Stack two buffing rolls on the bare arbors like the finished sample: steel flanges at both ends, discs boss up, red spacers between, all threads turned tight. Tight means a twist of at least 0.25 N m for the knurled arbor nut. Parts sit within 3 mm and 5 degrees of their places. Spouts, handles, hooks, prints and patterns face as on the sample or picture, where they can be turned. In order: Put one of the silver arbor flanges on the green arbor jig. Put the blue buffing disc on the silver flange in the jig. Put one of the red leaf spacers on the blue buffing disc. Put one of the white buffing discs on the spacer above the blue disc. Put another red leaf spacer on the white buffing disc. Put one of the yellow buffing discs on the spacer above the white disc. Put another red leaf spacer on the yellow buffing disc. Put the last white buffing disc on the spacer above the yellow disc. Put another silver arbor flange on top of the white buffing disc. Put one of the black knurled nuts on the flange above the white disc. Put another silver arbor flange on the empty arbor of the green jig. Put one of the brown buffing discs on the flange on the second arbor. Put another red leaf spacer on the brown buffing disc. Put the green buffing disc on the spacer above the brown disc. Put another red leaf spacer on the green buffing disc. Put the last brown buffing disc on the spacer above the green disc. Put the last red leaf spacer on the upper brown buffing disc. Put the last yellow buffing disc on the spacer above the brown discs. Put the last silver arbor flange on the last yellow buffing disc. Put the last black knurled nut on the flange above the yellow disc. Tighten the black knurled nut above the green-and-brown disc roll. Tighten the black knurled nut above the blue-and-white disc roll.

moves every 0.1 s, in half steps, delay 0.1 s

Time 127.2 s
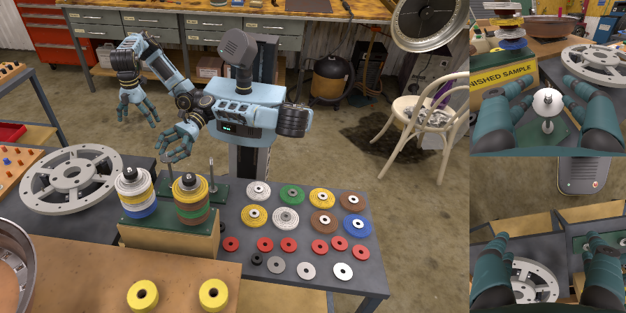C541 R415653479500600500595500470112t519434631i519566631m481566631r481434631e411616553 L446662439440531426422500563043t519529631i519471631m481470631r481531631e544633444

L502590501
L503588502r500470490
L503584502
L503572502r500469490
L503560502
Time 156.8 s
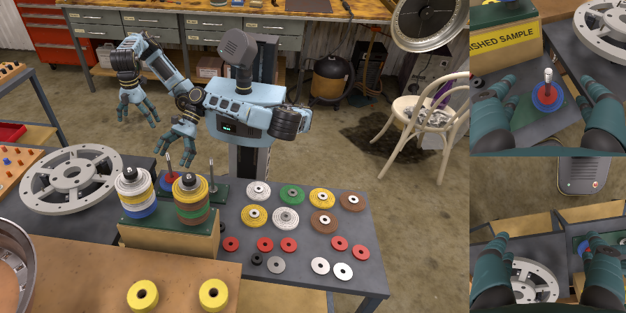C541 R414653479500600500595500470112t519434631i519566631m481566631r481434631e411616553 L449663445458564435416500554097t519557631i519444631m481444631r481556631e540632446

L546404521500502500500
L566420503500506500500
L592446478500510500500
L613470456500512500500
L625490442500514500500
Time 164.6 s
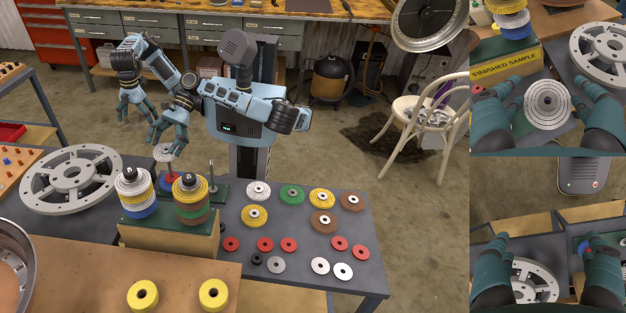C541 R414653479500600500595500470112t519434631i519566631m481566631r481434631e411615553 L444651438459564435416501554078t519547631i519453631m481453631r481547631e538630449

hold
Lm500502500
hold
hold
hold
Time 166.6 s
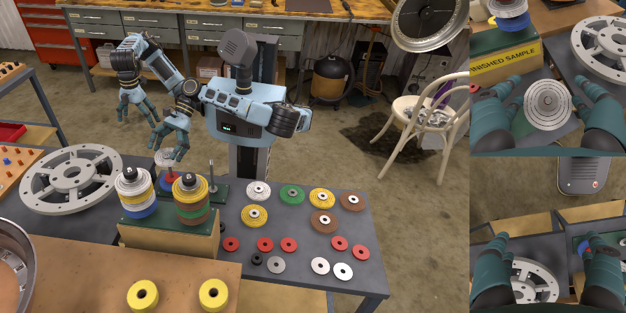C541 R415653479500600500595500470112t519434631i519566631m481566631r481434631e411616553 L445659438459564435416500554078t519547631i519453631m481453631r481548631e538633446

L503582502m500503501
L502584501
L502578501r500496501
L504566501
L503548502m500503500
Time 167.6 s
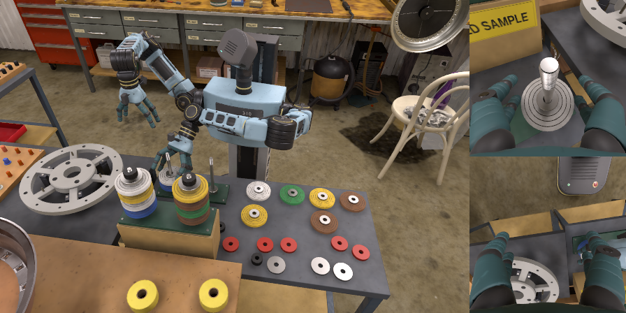C541 R414653479500600500595500470112t519434631i519566631m481566631r481434631e411616553 L445681438459564435416500554094t519555631i519446631m481446631r481553632e537641443

Lm500498500r500503500
hold
Lm500501500
hold
L503492502
L505480504
L509458509t500488500i500512500m500511500r500489500
L512430514
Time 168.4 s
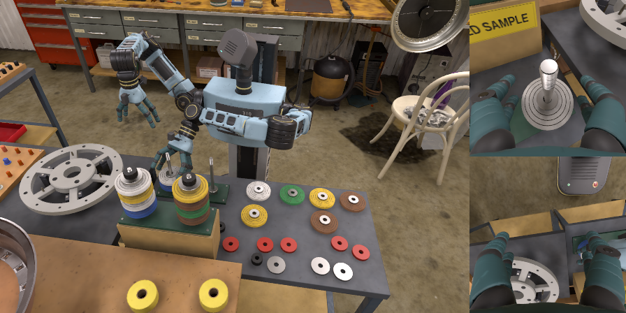C541 R414653479500600500595500470112t519434631i519566631m481566631r481434631e411616553 L445679438459564435416500554097t519557631i519444631m481443631r481557632e537641443

L513408519t500488500i500512500m500511500
L514396522t500495500i500511500m500510500r500490500
L518392520t500495500i500505500m500504500r500491500
L525392513t500495500i500505500m500504500r500497500
L543406499m500504500r500497500
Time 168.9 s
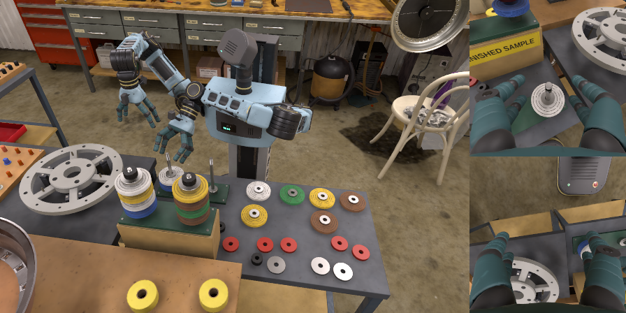C541 R414653479500600500595500470112t519434631i519566631m481566631r481434631e411616553 L448660442459564436416500554068t519542631i519459631m481457632r481542632e539634446

L564428477t500497500i500505500m500505500r500496500
L587454454t500488498i500520497m500520497r500480497
L603476436t500496500i500505500m500505500r500496500
L611492427t500502500i500497500m500498500r500502500
L614504424
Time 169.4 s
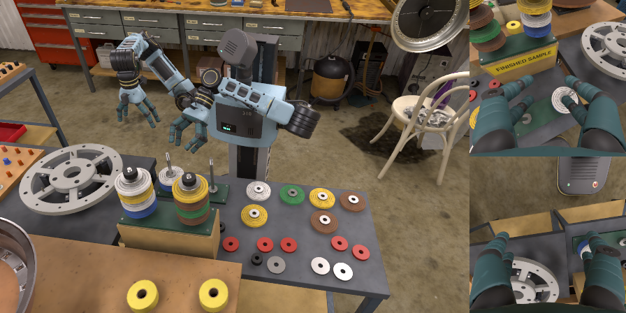C541 R415653479500600500595500470112t519434631i519566631m481566631r481434631e411616553 L465647433458564436416500555050t519534631i519468631m481467631r481534631e558631442

L615512423r500505500
L612520423
L611528425
L610538426
L609548428
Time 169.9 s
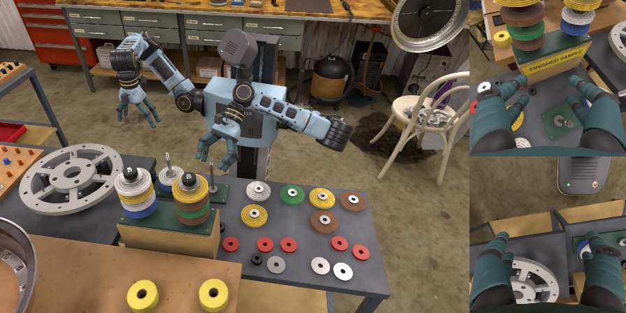C541 R415653479500600500595500470112t519434631i519566631m481566631r481434631e411616553 L489652416458564436416500555061t519539631i519462631m481462631r481539631e583641438

L605556430
L602562433
L600564434
L600566434
L600566434
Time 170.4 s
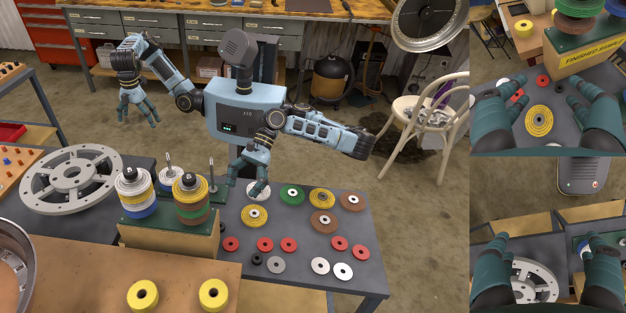C541 R415653479500600500595500470112t519434631i519566631m481566631r481434631e411616553 L511665401458564436416500555061t519539631i519462631m481461631r481539631e605655445

L600566434
L600566434500498500500
L596566436
L593564439
L583560446
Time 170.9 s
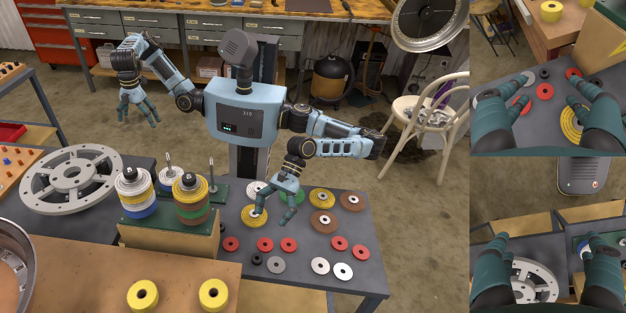C541 R415653479500600500595500470112t519434631i519566631m481566631r481434631e411616553 L529678388458564436416500554061t519539631i519462631m481461631r481539631e617662455

L569552456
L547544469
L527532483
L513522492
hold
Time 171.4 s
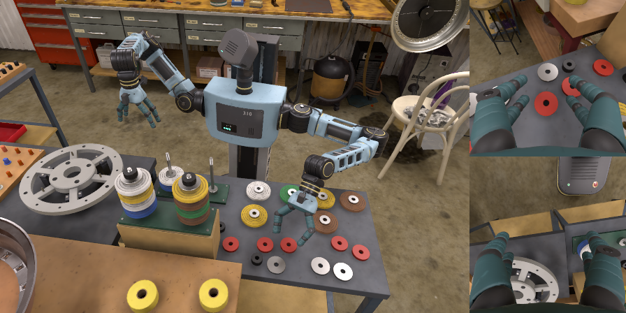C541 R415653479500600500595500470112t519434631i519566631m481566631r481434631e411616553 L541688380458564435416500554061t519539631i519462631m481461631r481539631e623666462

L502504501
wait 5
L499498502
hold
L499498502
L499498502
hold
hold
L500508503
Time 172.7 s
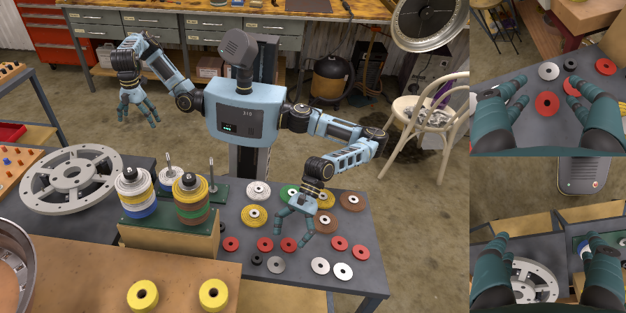C541 R415653479500600500595500470112t519434631i519566631m481566631r481434631e411616553 L541689379459564435416500554061t519539631i519462631m481461631r481539631e623666462

L500520503
L500534503
L500538500
L502536501
L502526501t500495500i500505500m500506500r500494500
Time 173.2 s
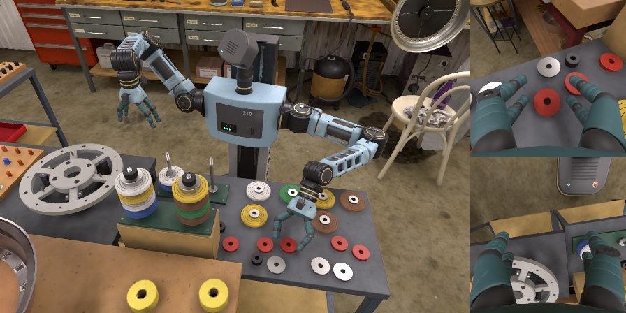C541 R415653479500600500595500470112t519434631i519566631m481566631r481434631e411616553 L541695379459564435416500554061t519539631i519462631m481461631r481539631e623667463

L500516503m500510500r500490500
Lt500495500i500505500m500505500r500495500
L499502502t500495500i500505500m500505500r500495500
Lt500495500i500505500m500504500r500496500
Lt500495500i500505500
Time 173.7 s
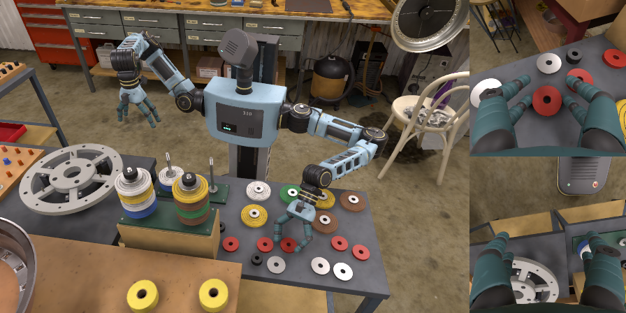C541 R415653479500600500595500470112t519434631i519566631m481566631r481434631e411616553 L541697380459564435416500554048t519532631i519468631m481468631r481532631e624667463

Lt500492499i500513498m500514497r500486497
Lt500482495i500528491m500530490r500470490
L500500500t500480493i500532487m500535486r500465486
L499488502t500505501i500492501m500501500r500499500
L498472503t500513504
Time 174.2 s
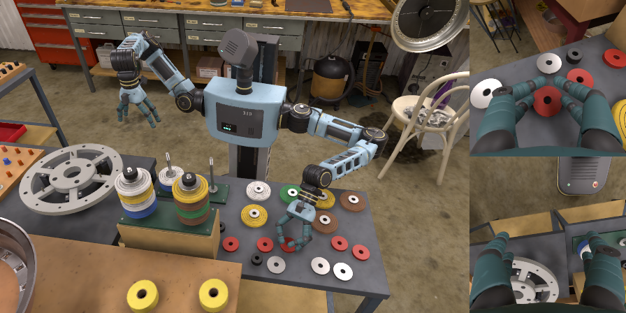C541 R415653479500600500595500470112t519434631i519566631m481566631r481434631e411616553 L541697379459564435416500554002t519513626i519495624m481471631r481528631e624667463

L489440509
L476416517i500488503e486480482
L453400531e477472471
L432400543m500503500r500497500
L417404551
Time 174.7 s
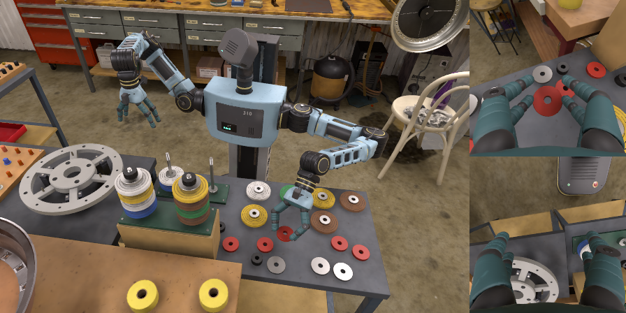C541 R415653479500600500595500470112t519434631i519566631m481566631r481434631e411616553 L535681384459564435416500554041t519528631i519472631m481470631r481530631e620663458

L410408556m500504500r500496500
L407412557
L407414557m500504499
L407416557m500505499r500496500
L406418558r500495499
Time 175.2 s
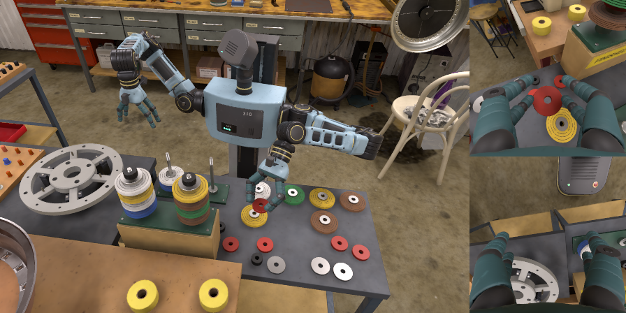C541 R415653479500600500595500470112t519434631i519566631m481566631r481434631e411616553 L515662395459564435416500554041t519528631i519471631m481470631r481530632e607655446

L404422561
L397430564m500505499
L393442566r500494499
L389452568e394440483
L388466570m500506499e393442492
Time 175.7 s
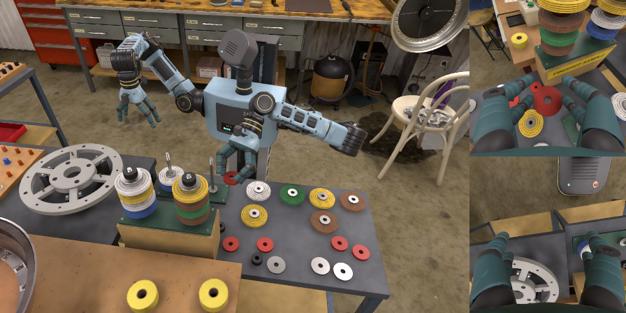C541 R415653479500600500595500470112t519434631i519566631m481566631r481434631e411616553 L493648408459565435416500554041t519528631i519471631m481470631r481530631e585642439

L387476571
L386488573r500493499
L383496574
L383502574m500507499
L386502573m500507498
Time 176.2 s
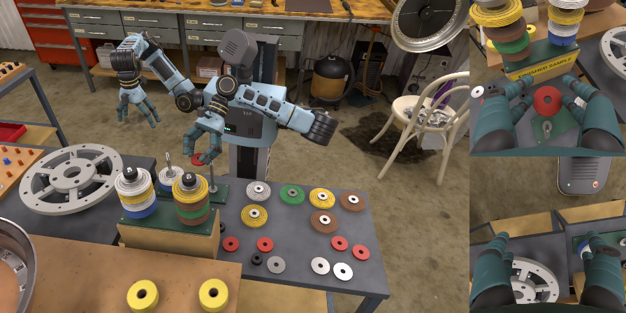C541 R415653479500600500595500470112t519434631i519566631m481566631r481434631e411616553 L470645422459565435415500553041t519528631i519471631m481470631r481530631e566634439

L390504571r500493498
L396506566
L414516554m500508498r500492498
L436526540m500508499
L464530523
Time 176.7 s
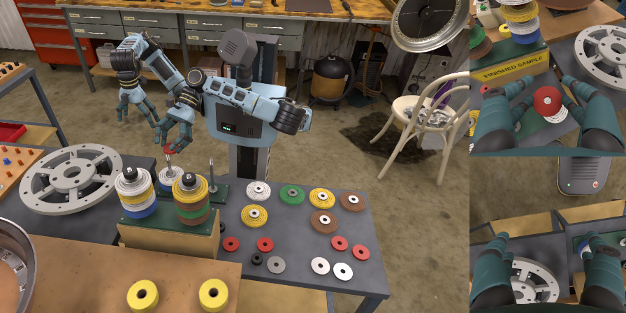C541 R414653479500600500595500470112t519434631i519566631m481566631r481434631e411616553 L448647436460565435415501553041t519528631i519471631m481470631r481530631e542630447

L485526511
L496516505m500509499r500492499
hold
Lr500491499
hold
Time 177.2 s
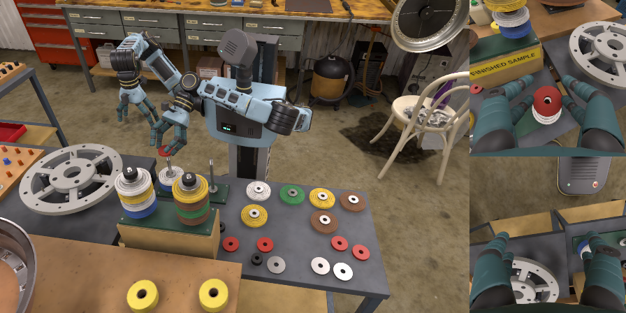C541 R415653479500600500595500470112t519434631i519566631m481566631r481434631e411616553 L444652438459564435416500554041t519528631i519471631m481471631r481530631e537631448

hold
Lm500509498
L504500501m500510498
L507500500r500490498
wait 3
L502498501
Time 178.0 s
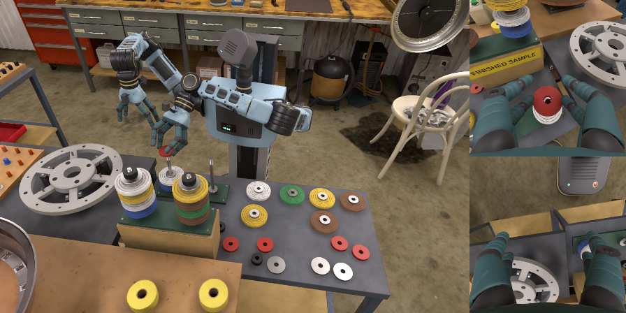C541 R414653479500600500595500470112t519434631i519566631m481566631r481434631e411616553 L445652438459564435416500554041t519528631i519471631m481471631r481529631e538631448

Lm500511498
Lr500489498
L503504502
L503510502
L503514502r500489497
L503516502
L503524502
L503534502m500512497
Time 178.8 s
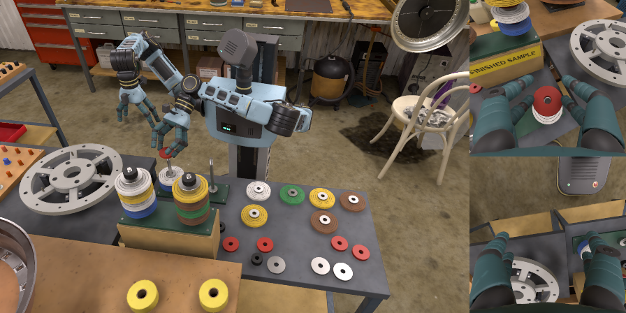C541 R414653479500600500595500470112t519434631i519566631m481566631r481434631e411616553 L445654438459564435416500554041t519528631i519471631m481471631r481529631e538632447

L502550501
L502564501r500488498
L502572501
L503570502
L504560501
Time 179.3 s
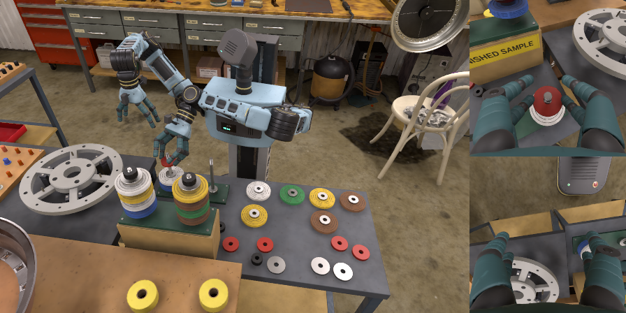C541 R414653479500600500595500470112t519434631i519566631m481566631r481434631e411616553 L445665438459564435416500554041t519528631i519471631m481471631r481530631e538636445

L504548501
L503534502
L502522501t500506500i500494500m500506498r500493498
L502512501t500510500i500490500m500501499r500499499
Lm500499499r500500499
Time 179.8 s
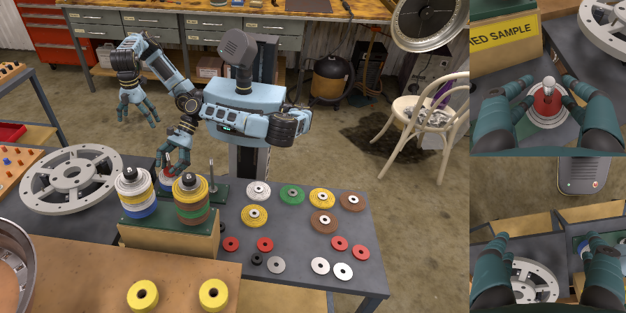C541 R414653479500600500595500470112t519434631i519566631m481566631r481434631e411616553 L445676438459564435416500554046t519531631i519469631m481470631r481530631e538639443

Lm500498500r500502500
Lm500497500r500503500
Lm500496500r500504500
Lm500494500r500505500
Lr500505500
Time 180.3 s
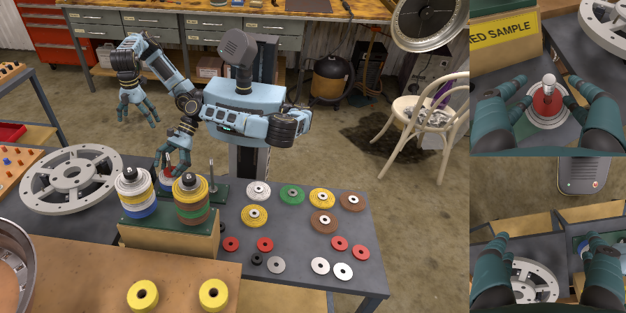C541 R414653479500600500595500470112t519434631i519566631m481566631r481434631e411616553 L445676438459564435416500554060t519538631i519462631m481466630r481534631e538640443

L503498502m500496501r500504501
L504488505
L507472507t500505500i500495500m500493500r500507500
L509444514t500517500i500483500m500482500r500518500
L513420519t500519500i500481500m500481500r500519500
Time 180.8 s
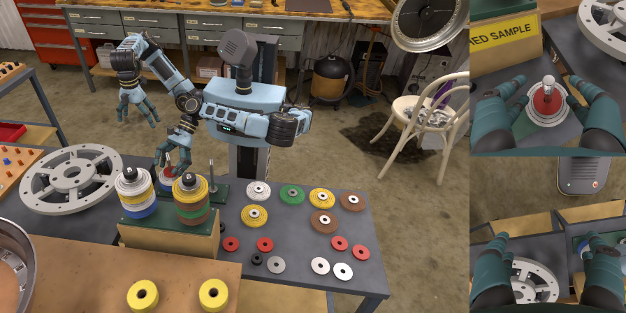C541 R414653479500600500595500470112t519434631i519566631m481566631r481434631e411616553 L445674439459564435416500554064t519540631i519460631m481460631r481540631e538639444

L516402522t500514500i500485500
L521396522
L535402513500504500500
L553416499500506500500
L579440476500512500500
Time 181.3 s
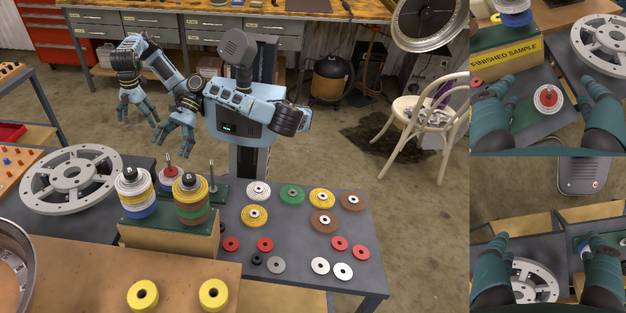C541 R414653479500600500595500470112t519434631i519566631m481566631r481434631e411616553 L449654443458564436416500555098t519557631i519443631m481443631r481557631e540631447

L602466455500514500500
L615484443500516500500
L622492437500518500500
L623496436500518500500
L623498436500518500500
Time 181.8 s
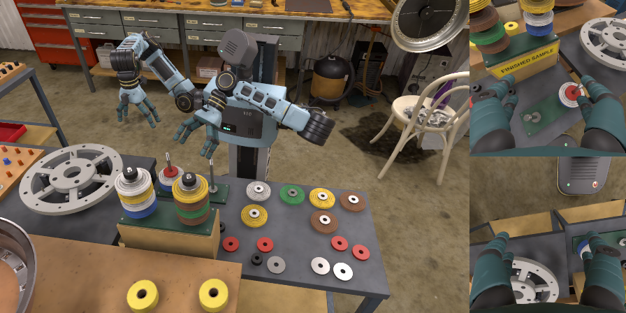C541 R415653479500600500595500470112t519434631i519566631m481566631r481434631e411616553 L471647432450564441423499564099t519557631i519443631m481443631r481557631e563634440

L623504436500518497500
L623512436500518497500
L620526436501518498500
L616542438500516500500
L607560444500514500500
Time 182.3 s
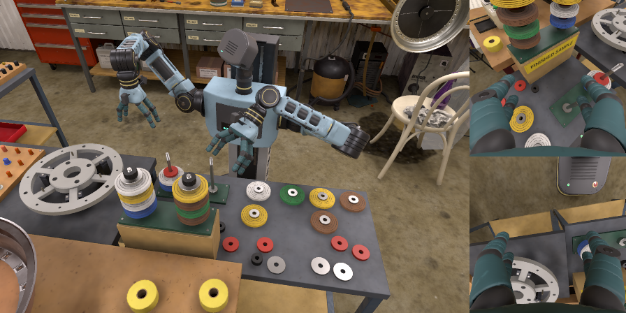C541 R415653479500600500595500470112t519434631i519566631m481566631r481434631e411616553 L499650417442564449434500575099t519557631i519443631m481443631r481557631e598650441

L595576450501514498500
L578596460501512498500
L561610470
L540618482500504500500
L523616489
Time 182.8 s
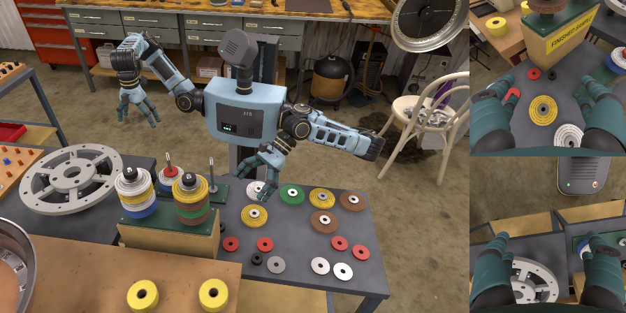C541 R415653479500600500595500470112t519434631i519566631m481566631r481434631e411616553 L515671409438564454440500580099t519557631i519443631m481443631r481557631e617663454

L510602497
L504584501
L500558503
L500538503
L500520503
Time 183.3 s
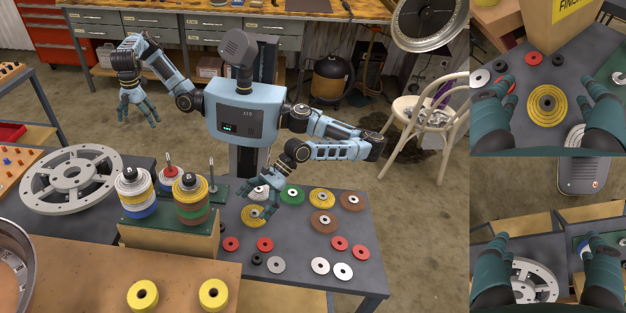C541 R415653479500600500595500470112t519434631i519566631m481566631r481434631e411616553 L516687408438564454440500580099t519557631i519443631m481443631r481557631e620667458

hold
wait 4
L499498502
L497498500
hold
hold
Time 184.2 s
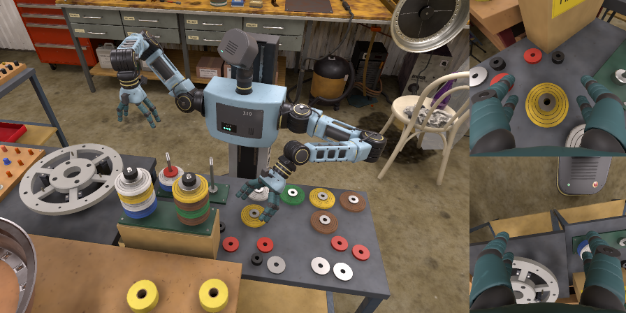C541 R415653479500600500595500470112t519434631i519566631m481566631r481434631e411616553 L516689408438564454440500580099t519557631i519443631m481443631r481557631e621668458

hold
L500508503
L500520503
L502534501
L502540501
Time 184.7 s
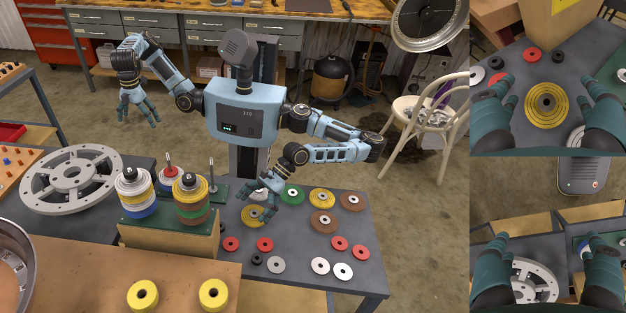C541 R415653479500600500595500470112t519434631i519566631m481566631r481434631e411616553 L516692408438564454440500580099t519557631i519443631m481443631r481557631e621669459

L502536501
L502526501t500495500i500505500m500505500r500495500
L500514500t500496501i500504501m500504501r500496501
L499508502t500485502i500523502m500523502r500477502
Lt500496500i500504500m500504500r500496500
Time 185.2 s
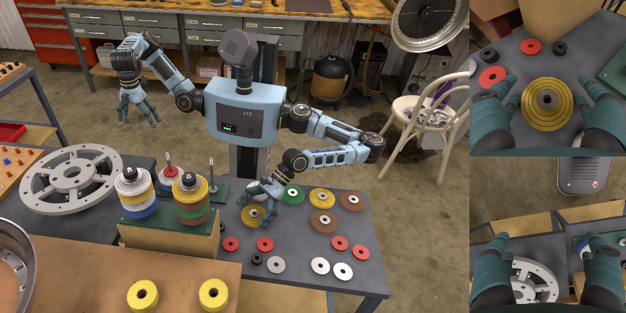C541 R415653479500600500595500470112t519434631i519566631m481566631r481434631e411616553 L516697408438564454440500580091t519554632i519446632m481446632r481554632e621670459

Li500501499r500499499
L502502501t500501498i500497498m500495498r500506498
Lt500496499i500507499m500508500r500492500
Lt500480499i500531497m500531498r500468498
Lt500466494i500550486m500552488r500447488
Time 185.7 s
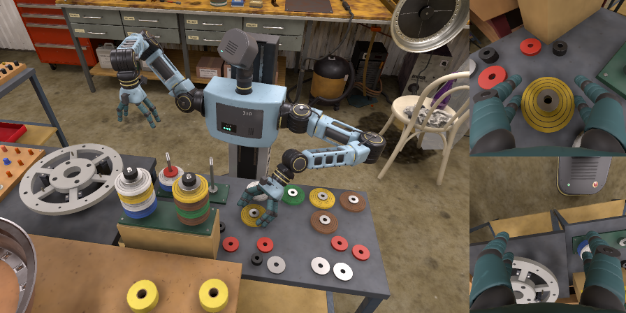C541 R415653479500600500595500470112t519434631i519566631m481566631r481434631e411616553 L516697408438564454440500580075t519546631i519455632m481450631r481549632e621670459

L500490503t500504500i500493500m500502500r500499500
L499476502i500477501r500500499
L495446504i500467504e494482488
L491418506m500502500
L480392510500498500500r500497500
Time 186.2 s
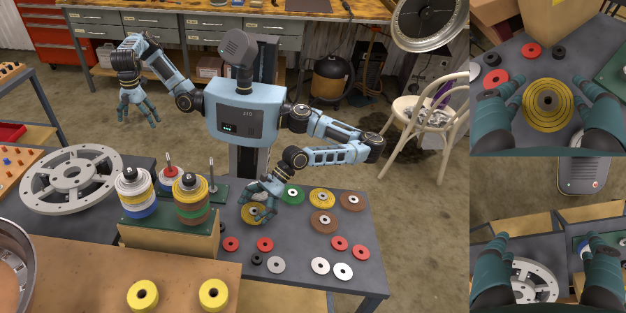C541 R415653479500600500595500470112t519434631i519566631m481566631r481434631e411616553 L515692408438564454440500580073t519546631i519457632m481451631r481549631e621669459

L469378515500496500500m500503500
L460372518500494500500r500496500
L452374522500494500500m500504500
L442378525500492500500r500495500e423444440
L433384531498490499500e413436442
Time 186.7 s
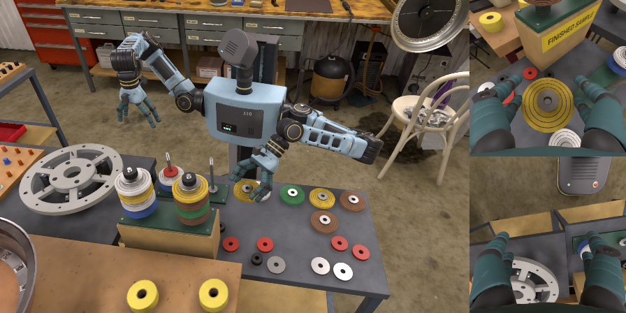C541 R415653479500600500595500470112t519434631i519566631m481566631r481434631e411616553 L508667411440565453438499578078t519547631i519453631m481451631r481549631e612662449

L420398536497488500500m500505500e400426450
L406412541497486500500r500495501
L395434547499484502500
L384454552499484502500m500506500r500494501
L379474556499482502500
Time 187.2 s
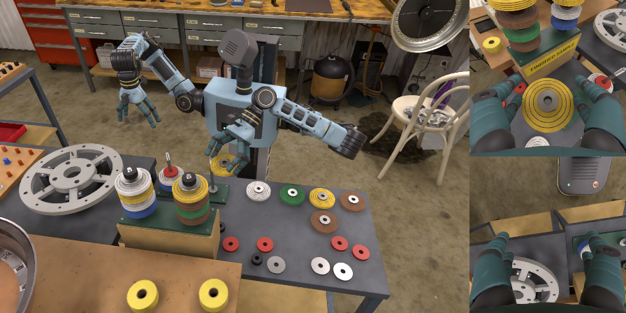C541 R415653479500600500595500470112t519434631i519566631m481566631r481434631e411616553 L489647419445565447430500572078t519547631i519453631m481452631r481549631e590647439

L376490556499482502500
L376498556499482502500m500506500
L376502556499482502500r500493501
L380504554499482502500
L385506550499484502500
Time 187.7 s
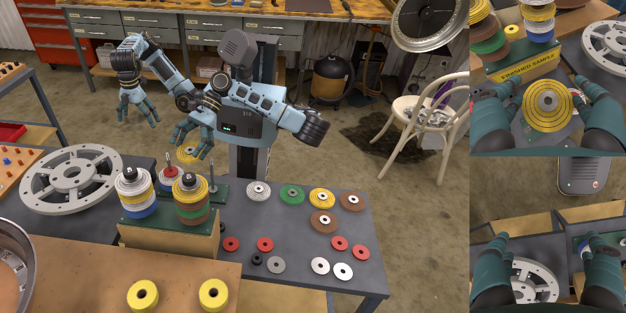C541 R414653479500600500595500470112t519434631i519566631m481566631r481434631e411616553 L460645431455565439420500560078t519547631i519453631m481452631r481548631e554633441

L405516543499488502500m500506501
L427526533499490502500r500494500
L456532520
L479528509
L495518504r500494500
